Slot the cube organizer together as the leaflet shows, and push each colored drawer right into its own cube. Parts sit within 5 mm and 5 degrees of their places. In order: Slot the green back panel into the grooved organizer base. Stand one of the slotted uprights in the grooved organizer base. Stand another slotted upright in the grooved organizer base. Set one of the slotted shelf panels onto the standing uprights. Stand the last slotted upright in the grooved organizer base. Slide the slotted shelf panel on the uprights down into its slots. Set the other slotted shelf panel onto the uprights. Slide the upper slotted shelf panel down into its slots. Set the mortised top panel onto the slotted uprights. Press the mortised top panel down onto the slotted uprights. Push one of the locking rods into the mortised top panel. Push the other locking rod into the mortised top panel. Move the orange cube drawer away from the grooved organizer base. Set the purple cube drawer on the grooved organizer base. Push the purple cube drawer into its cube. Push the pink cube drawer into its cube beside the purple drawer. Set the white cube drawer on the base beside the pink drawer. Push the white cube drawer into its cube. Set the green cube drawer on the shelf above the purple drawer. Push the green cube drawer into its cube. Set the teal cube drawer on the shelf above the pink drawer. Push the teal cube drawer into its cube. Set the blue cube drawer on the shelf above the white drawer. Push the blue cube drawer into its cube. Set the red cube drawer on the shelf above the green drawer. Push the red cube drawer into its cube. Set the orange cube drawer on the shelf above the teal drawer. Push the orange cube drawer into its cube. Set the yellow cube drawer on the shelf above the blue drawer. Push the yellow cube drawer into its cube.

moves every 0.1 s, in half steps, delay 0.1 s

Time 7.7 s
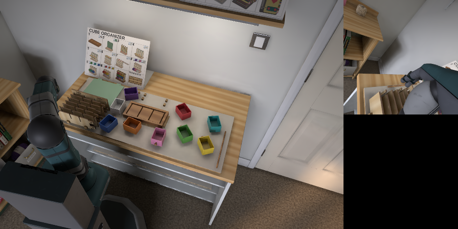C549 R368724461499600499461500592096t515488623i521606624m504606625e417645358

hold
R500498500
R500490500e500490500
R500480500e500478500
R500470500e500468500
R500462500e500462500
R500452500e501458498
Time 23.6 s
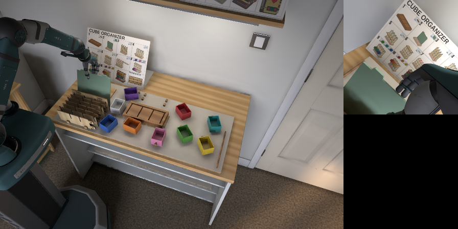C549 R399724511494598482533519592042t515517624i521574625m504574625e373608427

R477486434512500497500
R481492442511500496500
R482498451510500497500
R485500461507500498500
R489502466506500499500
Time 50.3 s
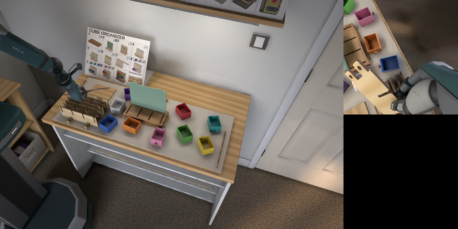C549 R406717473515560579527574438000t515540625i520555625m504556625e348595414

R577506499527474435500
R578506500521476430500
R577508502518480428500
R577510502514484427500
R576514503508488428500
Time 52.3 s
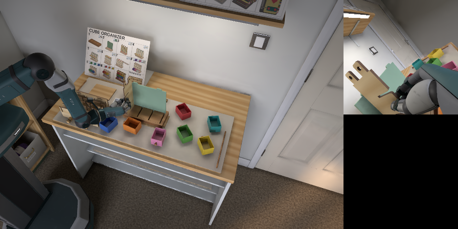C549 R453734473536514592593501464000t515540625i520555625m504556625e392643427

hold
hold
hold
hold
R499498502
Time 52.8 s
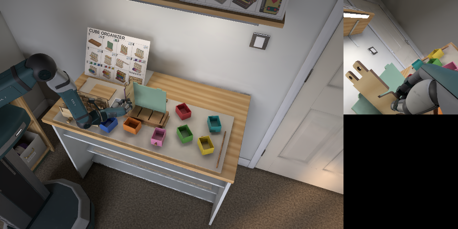C549 R452734474536514592593501464000t515540625i520555625m504556625e392643427

hold
hold
Rt500513496i500492498m501495498
hold
R497500500
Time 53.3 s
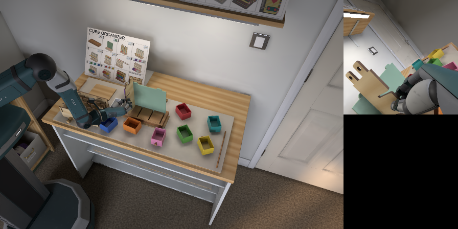C549 R452734474536514592593501464000t514540625i521555626m504556625e392643427

R491502505503498500500
R483506512504496501500
R481508515506496499500
R481508515506496499500
R487504510
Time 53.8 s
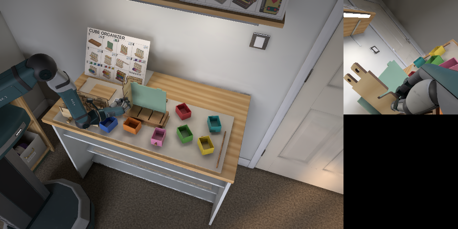C549 R449735476534511593594502466000t514540625i521555626m505556625e391644428

hold
Rt502513495
R500500500
B499500500
B494500500
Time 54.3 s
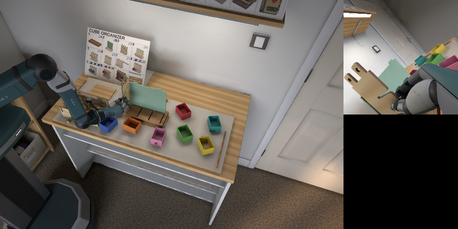C549 R448735477533510594594502467000t515540625i521555626m505556625e391645429

B487500500
B486500500
hold
hold
hold
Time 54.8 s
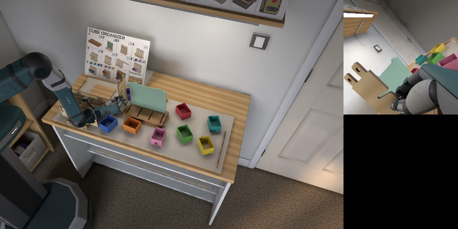C549 R443735479533510594594502467000t515540625i521555626m505556625e387645431

hold
hold
hold
hold
R515500494504502501500
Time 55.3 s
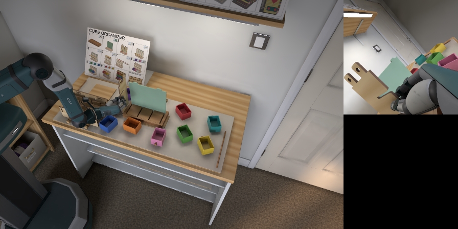C549 R444735479533510594594502467000t515540625i521555626m505556625e387645431

R527500488509506502500
R523502490
R509502495
hold
hold
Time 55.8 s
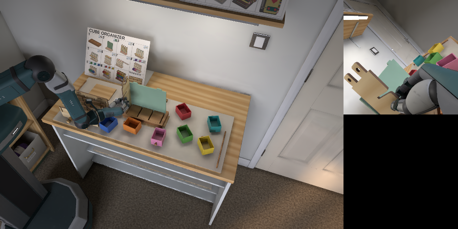C549 R448735477535507593593504464000t515540625i521555626m505556625e388647430

B499500500
B493500500
B485500500
B482500500
B488500500
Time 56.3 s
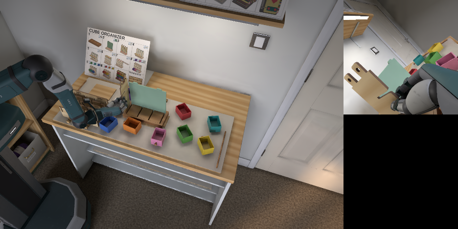C549 R444735478535507593593504464000t515540625i521555626m505556625e385647431

hold
R507502498502500501500
hold
R496498502
R497498500
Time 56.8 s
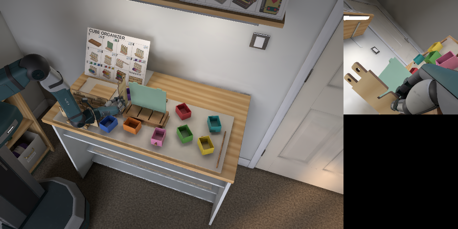C549 R442735479535506593593504464000t515540625i521555626m505556625e383647432

hold
Rt502512496i499491496m500496498
hold
hold
hold
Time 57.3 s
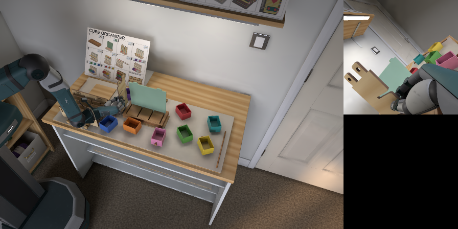C549 R442735479535506593593504464000t515540625i521555626m505556625e383647432

R511500496500502500500
R521500493500504497500
R525500491
R523500490500504497500
R515500494
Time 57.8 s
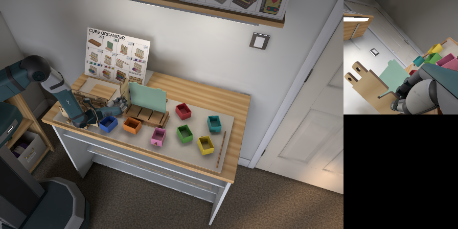C549 R447735477538506592593503462000t515540625i521555625m505556625e384648430

R505500496
hold
hold
hold
B505500500
B510500500
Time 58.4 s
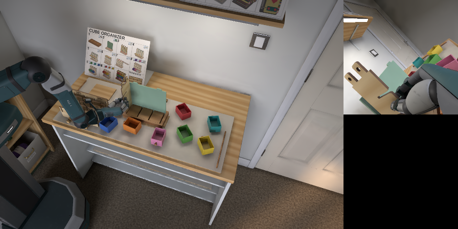C549 R448735477538506592592502462000t515540625i521555625m505556625e385648430

B510500500
hold
hold
hold
hold
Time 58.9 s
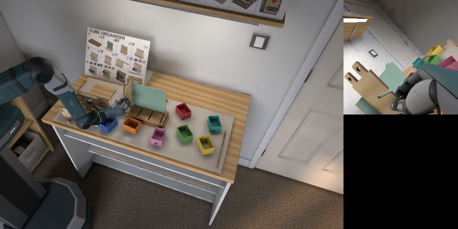C549 R450735476538506592592502462000t515540625i521555625m505556625e387648429

hold
R489500504498498499500
R479498507496498499500
R486498505497498500500
hold
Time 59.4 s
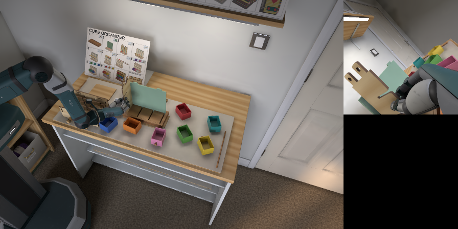C549 R448735477537508593593502463000t515540625i521555625m505556625e386647429

hold
R499500502
R500502503
R501504506
R501506506500498500500
R501506506
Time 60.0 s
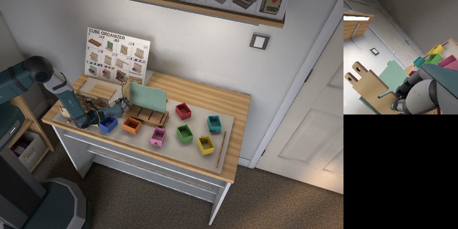C549 R448736478536507593593502463000t515540625i521555625m505556625e386648430

R499508504
R499508502
R500510500
R501510498
R501510498
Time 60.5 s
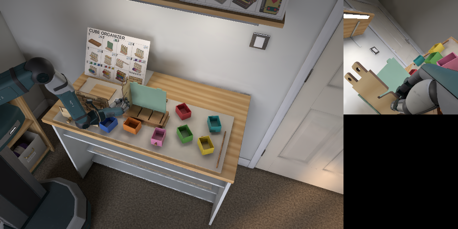C549 R448738479536508593593502464000t515540625i521555625m505556625e387651431

R498510499
R498510499
R500510500
R500510500
R500510500
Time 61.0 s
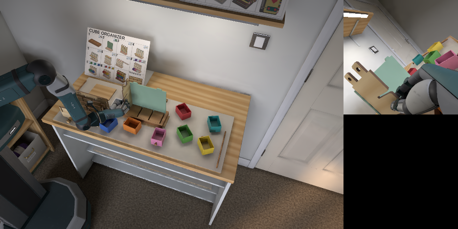C549 R448741479536508593593502464000t515540625i521555625m505556625e387653431

R500510500
R501510498
hold
R500502500
hold
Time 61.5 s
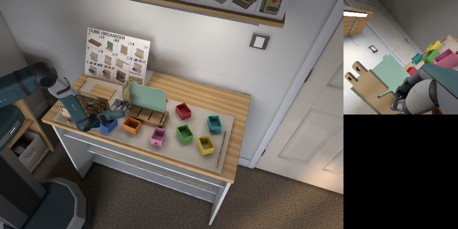C549 R448743479536507593593502464000t515540625i521555625m505556625e387655431

hold
Rt502510497i500494498m500497499
Rt501503499i500498499m500499499
Rt500499500i500501500m500501500
Rt500497500i500503500m500503500
R500500500t500495500i500505500m500505500
Rt500492499i500507499m500507500
Rt500495500i500504500m500503501
Rm500501500
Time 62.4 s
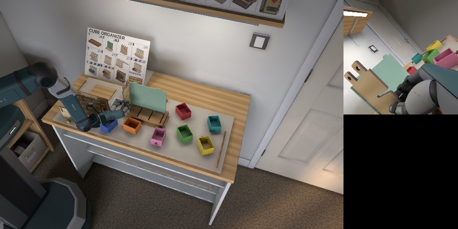C549 R448743479536508593593502464013t516533625i521561625m505562625e387655431

R498500496
R486498479499502507500i500499500
R471496462499504517500
R453492466499502534500
R439490483498502554500
